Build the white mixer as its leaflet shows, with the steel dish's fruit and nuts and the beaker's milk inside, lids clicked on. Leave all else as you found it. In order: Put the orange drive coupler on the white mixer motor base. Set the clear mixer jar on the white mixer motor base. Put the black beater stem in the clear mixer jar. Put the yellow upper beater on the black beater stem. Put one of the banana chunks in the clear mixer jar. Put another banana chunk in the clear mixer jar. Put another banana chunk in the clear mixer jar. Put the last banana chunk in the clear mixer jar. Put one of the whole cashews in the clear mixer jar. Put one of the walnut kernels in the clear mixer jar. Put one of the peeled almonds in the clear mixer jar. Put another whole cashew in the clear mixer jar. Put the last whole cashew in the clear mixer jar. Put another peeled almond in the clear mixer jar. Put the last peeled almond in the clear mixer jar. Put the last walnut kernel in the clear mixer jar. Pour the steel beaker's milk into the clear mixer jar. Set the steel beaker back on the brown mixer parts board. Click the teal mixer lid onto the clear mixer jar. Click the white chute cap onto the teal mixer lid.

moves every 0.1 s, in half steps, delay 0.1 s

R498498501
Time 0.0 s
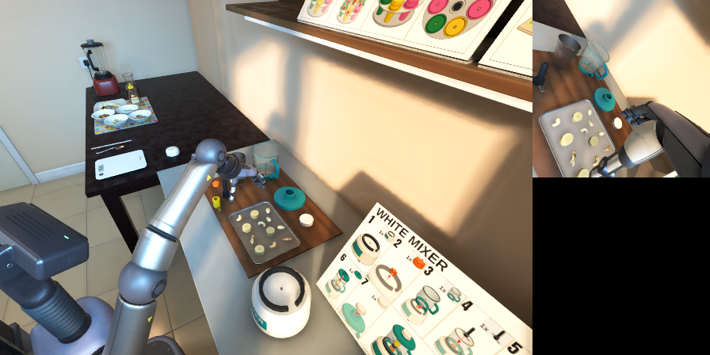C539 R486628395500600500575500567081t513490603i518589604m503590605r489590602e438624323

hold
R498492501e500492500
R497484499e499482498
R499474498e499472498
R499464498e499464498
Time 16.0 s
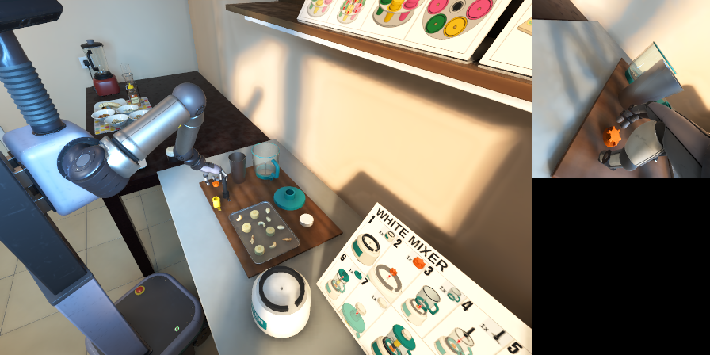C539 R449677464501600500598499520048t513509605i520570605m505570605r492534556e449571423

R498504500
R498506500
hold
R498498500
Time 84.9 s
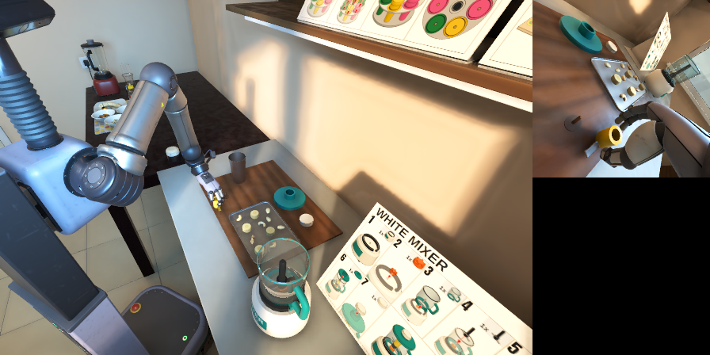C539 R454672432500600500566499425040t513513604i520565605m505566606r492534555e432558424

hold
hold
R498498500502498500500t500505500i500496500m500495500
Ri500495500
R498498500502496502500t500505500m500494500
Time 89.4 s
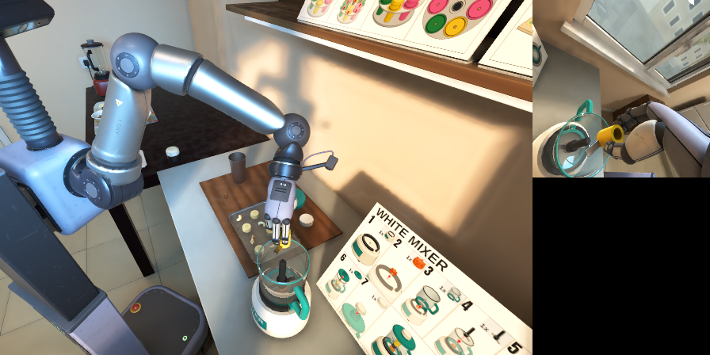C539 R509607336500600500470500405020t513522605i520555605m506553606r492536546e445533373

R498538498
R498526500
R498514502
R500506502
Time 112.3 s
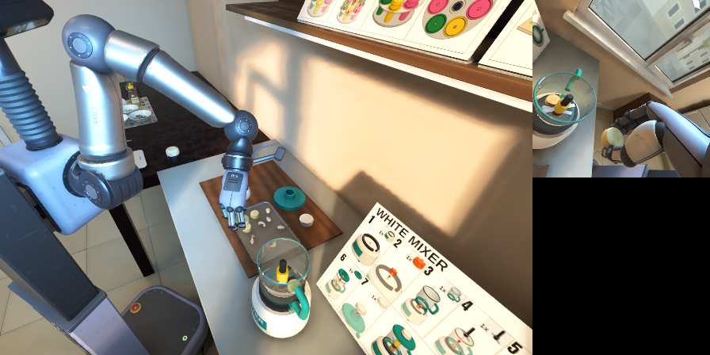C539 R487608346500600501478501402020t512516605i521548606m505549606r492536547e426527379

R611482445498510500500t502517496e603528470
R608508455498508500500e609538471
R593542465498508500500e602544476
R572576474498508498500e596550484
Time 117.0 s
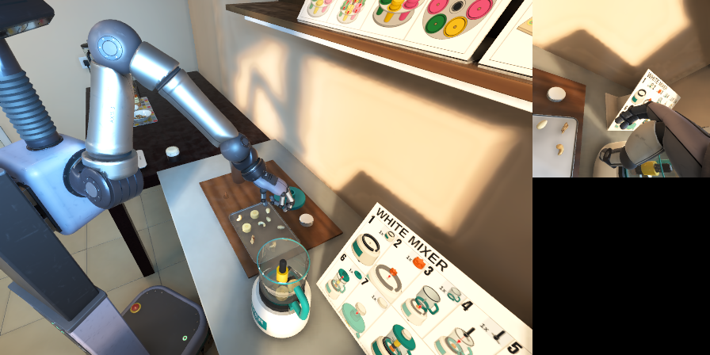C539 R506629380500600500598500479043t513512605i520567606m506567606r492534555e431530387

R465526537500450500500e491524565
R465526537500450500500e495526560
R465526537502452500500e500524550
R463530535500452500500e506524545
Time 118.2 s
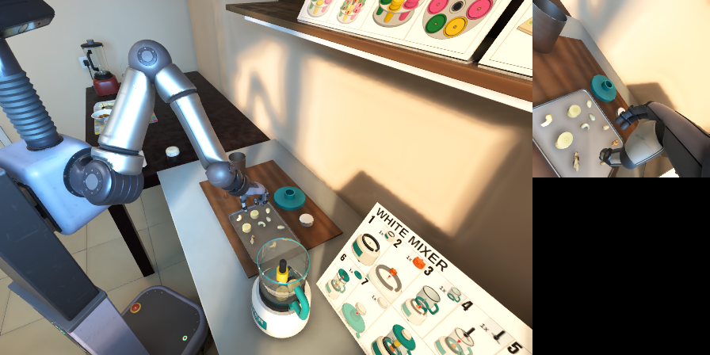C539 R490647397500600500579501561043t513512605i520567606m506567606r492534555e440545408

R480574518500452498500
R485576513500458500500
R489572507500466500500
R492558503
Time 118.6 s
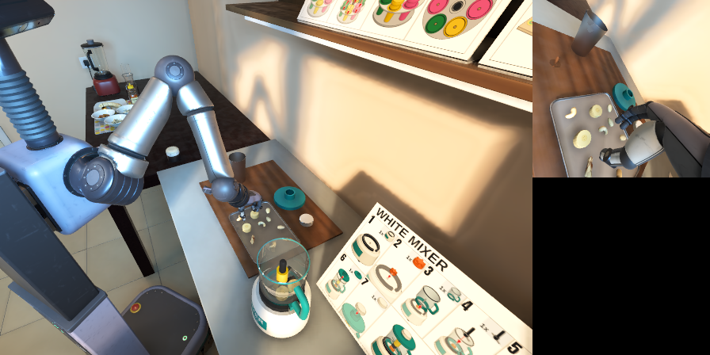C539 R487658400500600500562500578043t513512605i520567606m506567606r492534555e449552410

R496544502
R496526502
R498514500500498500500
hold
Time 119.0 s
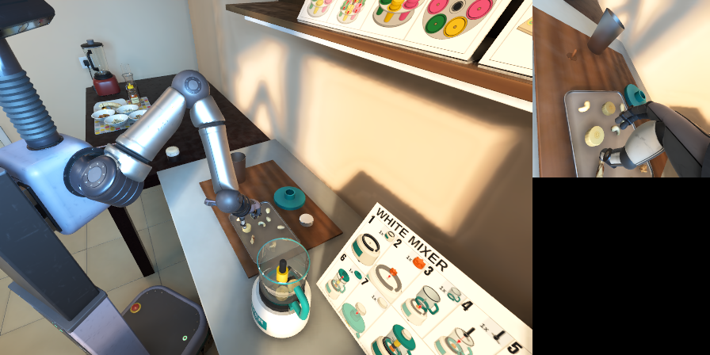C539 R487666400500600500556500583043t513512605i520567606m506567606r492534555e455560412

hold
hold
R488508503
R480518504
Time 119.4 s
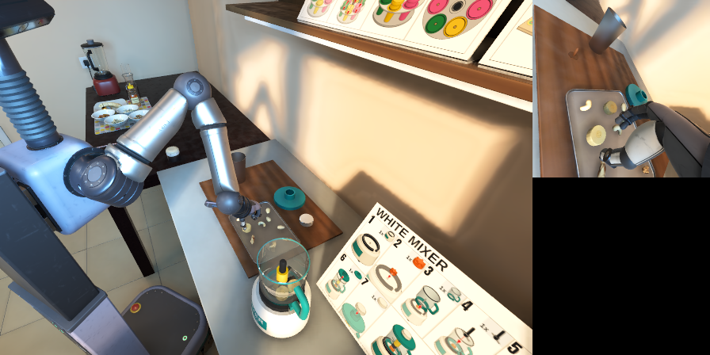C539 R486668400500600500555500584043t513512605i520567606m506567606r492534555e456561412

R475530506502500500500
R479536506
R486536503
R492530501
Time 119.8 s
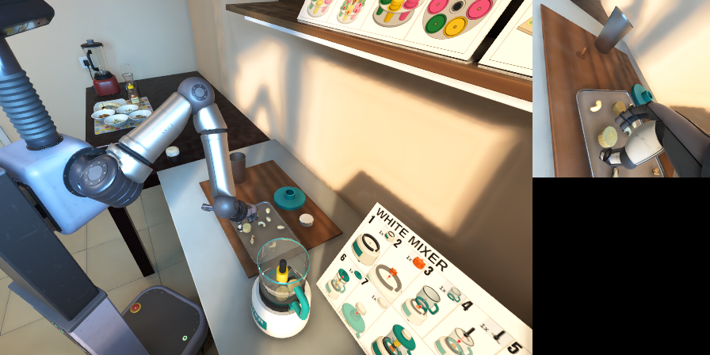C539 R483672401500600500555500584043t513512605i520567606m506567606r492534555e457564413

R496520500
hold
hold
hold
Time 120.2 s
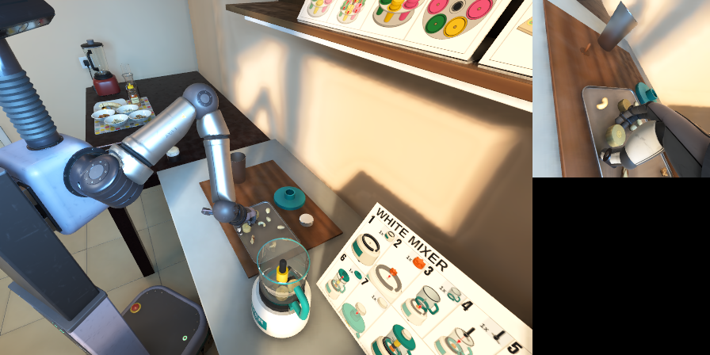C539 R483676401500600501555500584042t512512605i520567606m506567606r492534555e459568413

hold
Rt500506500i500495500m500494500
R498498500500498500500
R498498502500496500500t500506500i500494500m500494500
Rt500505500i500494500m500494500
R498498502500496500500t500505500i500494500m500494500
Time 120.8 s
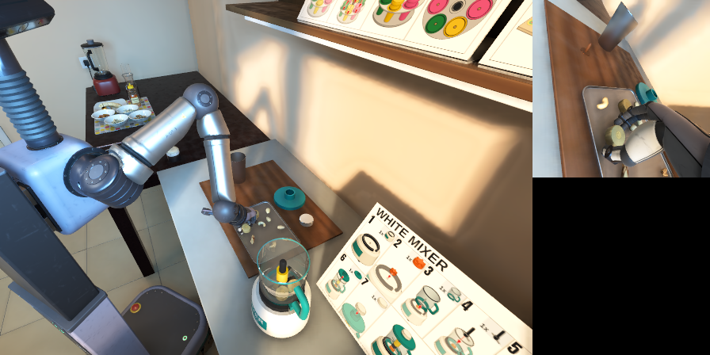C539 R483676401500600501554500584032t513517605i520562606m506561606r492534555e459568413

R498498500500496500500t500505500i500494500m500494500
R498500500500496500500t500506499i500493499m500493499
R500500500500496498500t500503499i500493499m500492499
R500500500500496498500i500493499m500495499
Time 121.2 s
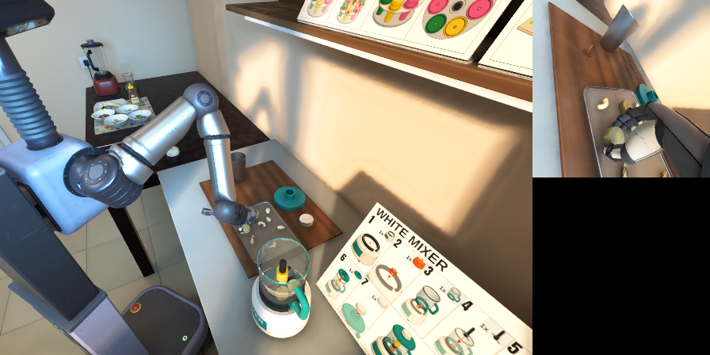C539 R483676401500600501552500585026t513519605i520556606m506557606r492534555e459568413

R498500500500496500500i499493500m499498499
R498500500500496500500t500504500i499493500
Rt500504499
Rt501508499i499495498m500495499
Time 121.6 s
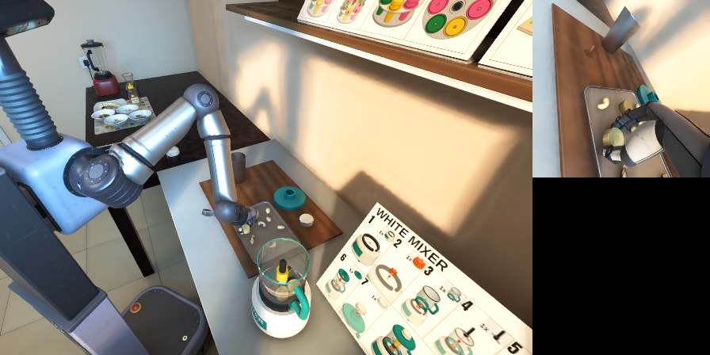C539 R483676401500600501550499587025t512516605i521552607m505555606r492534555e459569413

Rt501514498i498493497m500492498r500500498
Rt502517497i498492497m500491497
Rr500500497
R498492500
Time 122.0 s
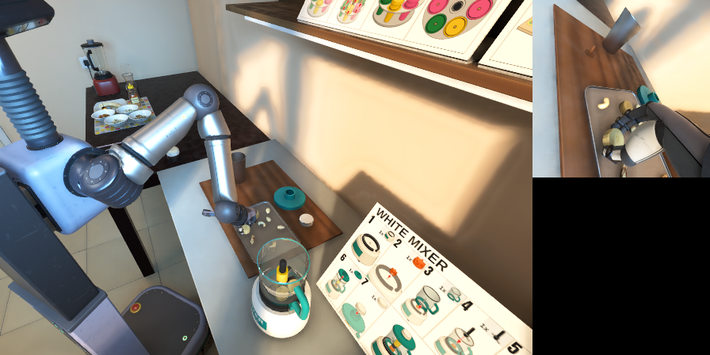C539 R483676401500600501550499587023t512517605i520551606m505553606r492534554e459569413

R498480498i499492497r500500498
R503462492500504500500r500500498
R507444483500512500500r500500498
R513428467500522500500r500500498
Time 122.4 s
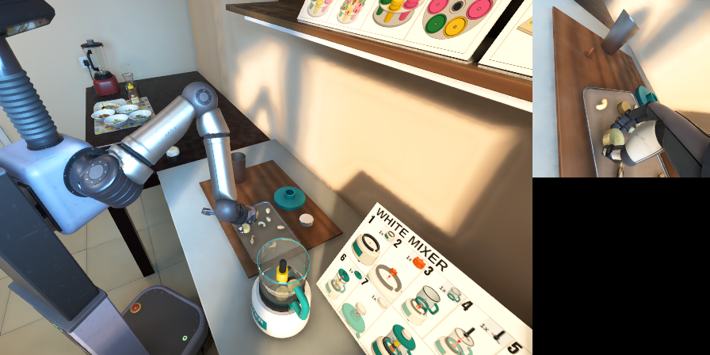C539 R483673401500600501550499587022t512517605i520550606m505553606r492534551e458566413

R522416452500530500500r500500498
R527408438500538500500r500500498
R532406432500544500500r500501498
R532410430500548500500
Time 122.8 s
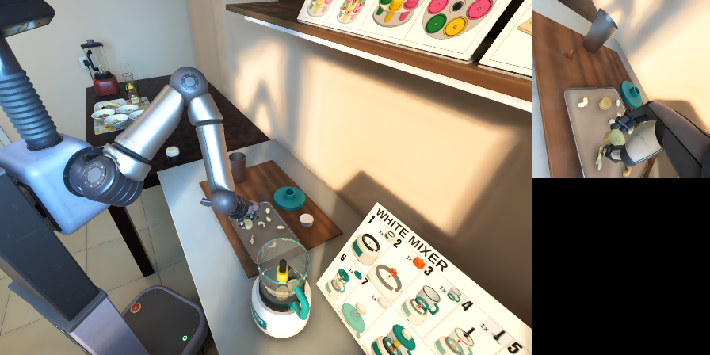C539 R486660394500600501562500578021t512517605i521550606m505553606r492534549e454556409

R532414430500550500500
R532418430500550500500r500501499
R532420432500550500500
R531422434498550500500
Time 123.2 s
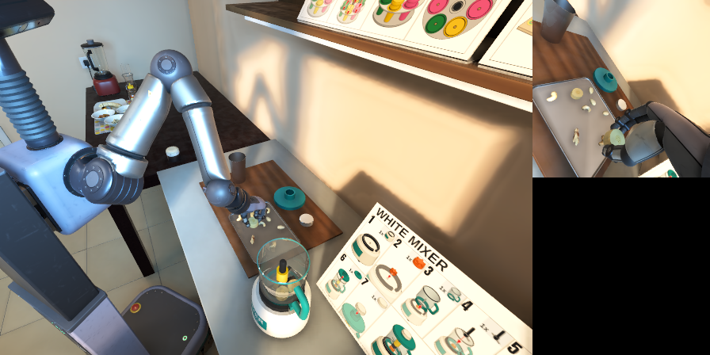C539 R493644381500600501584500555021t512518605i521550605m505552606r492535547e445544403

R529424434498550500500r500501500
R529424434498550500500
R529424434500550500500
R531422434500550500500
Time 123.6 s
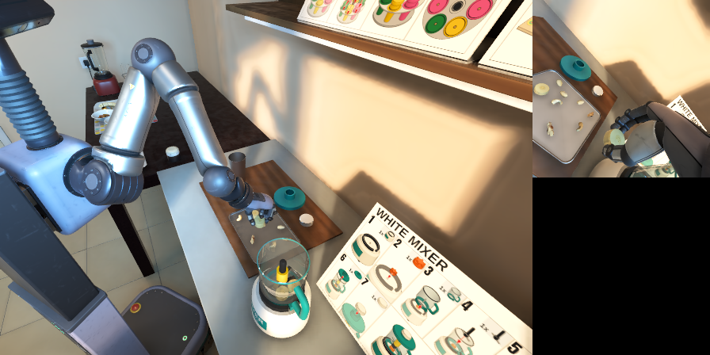C539 R498632370500600501596500529021t512518605i521550605m505552605r492536547e438539401

R534420433500550500500t501516497
R534420429498550500500
R536420425498550500500i498492498
R537430421500546500500e522514506
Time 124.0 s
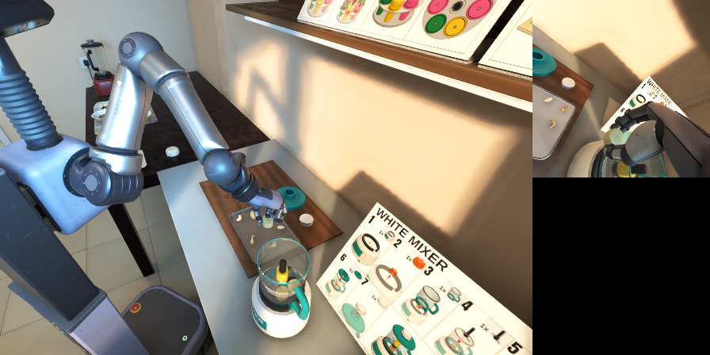C539 R503619358500600501600500501020t512518605i521550605m505552606r492536547e436537400

R539448421500542500500m499493497
R534478429500536500500t502516496m499492497
R527516442498530500500
R517552459498524500500
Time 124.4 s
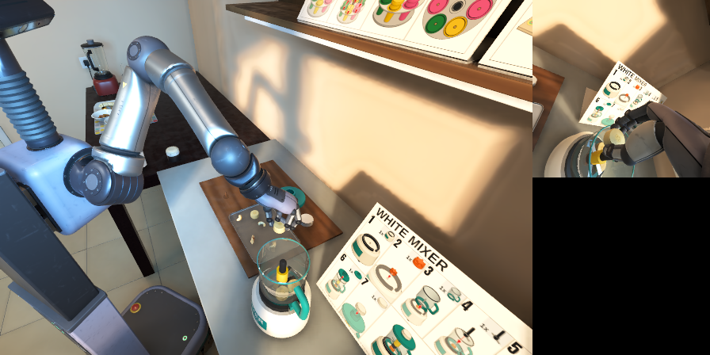C539 R509612347499600501598501480020t512519605i520550606m505552605r492536547e441540400

R510582477498516498500e550514476
R503590490e546514476
R498580498500504500500
R496558500
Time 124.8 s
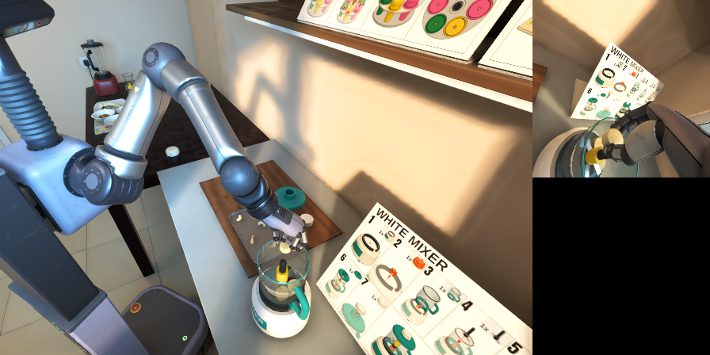C539 R512622341500600500595500469020t512519605i520550606m505552606r492536547e449542396

R498532502
R498514502
hold
hold
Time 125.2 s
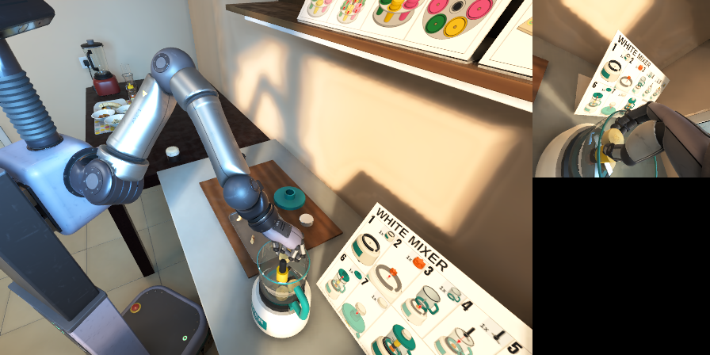C539 R512630341500600501595501469019t512519605i520550606m505552606r492536547e452544394

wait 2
R498492500t501510498i499497499m501498499r500499502
R498474500t501500500i500508500m501508500r500499504
R498454502t500494500i500515500m500514500r500498507
R496438506t500492500i500515499m500513500r500498506
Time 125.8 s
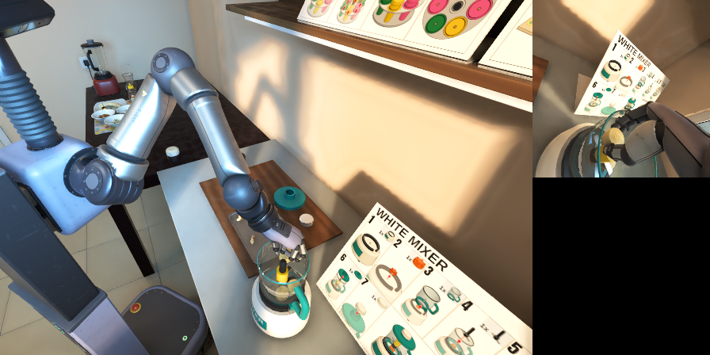C539 R512629341500600501595501468022t512519605i520553606m505555606r492535549e452543394

R495436512500498500500m500508500r500499504
R490454529500492500500i500504499r500500502
R486482551500484500500t500499500
R478512576500472500500
